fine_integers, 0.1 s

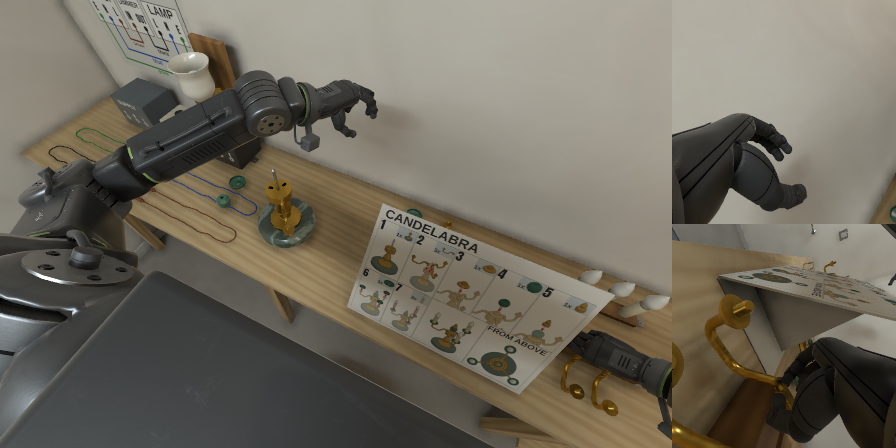R 448 -394 867, 49 7 -87, 0 100 8, 3, tips 15 26 91, 16 46 92, 6 36 54, -8 31 87, -18 34 44. L 550 185 1181, 43 -31 -85, -76 39 -53, 36, tips 13 -15 104, 20 -64 105, 5 -63 105, -8 -34 55, -18 -33 50. Base. Head 26 57. Camera 117 29 1539, 49 24 -84, 43 -90 0
44821,-39398,86691,240,26316,1040,251,1498,2634,9069,1570,4645,9197,570,3643,5405,-837,3105,8694,-1797,3366,4397,55026,18507,118140,-14473,24263,-7509,3596,1293,-1507,10428,1965,-6379,10533,524,-6347,10504,-820,-3404,5548,-1766,-3305,4971,0,0,0,4477,9986

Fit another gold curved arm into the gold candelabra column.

44824,-39413,88857,235,26300,1046,0,1666,4015,8375,1809,3299,8326,568,3641,5450,-838,3116,8705,-1791,3367,4392,54961,18564,118158,-14480,24257,-7533,3617,1243,-1441,10454,1979,-6458,10535,525,-6314,10499,-822,-3403,5557,-1831,-3302,4902,-1,-9,-5,4470,9983
